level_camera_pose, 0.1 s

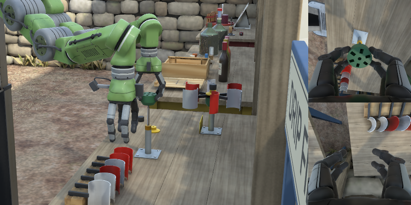R -77 447 1285, 0 100 0, 20 0 98, 61, tips 18 -39 147, 18 39 147, -18 39 147, -18 -39 147. L -15 489 1815, 0 100 0, 100 0 0, 42, tips 19 29 146, 18 -29 146, -18 -29 146, -18 29 146. Base. Camera 718, 0 27 96, 100 -1 0
R481612571500600500520500598061t500500500i500500500m500500500r500500500 L496622704500600500600500500042t500500500i500500500m500500500r500500500 B500500500

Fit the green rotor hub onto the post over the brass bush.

R481612571500600500520500598062t500499500 L496625704499600500600501499026t499484495i502523493m502523493r502478493
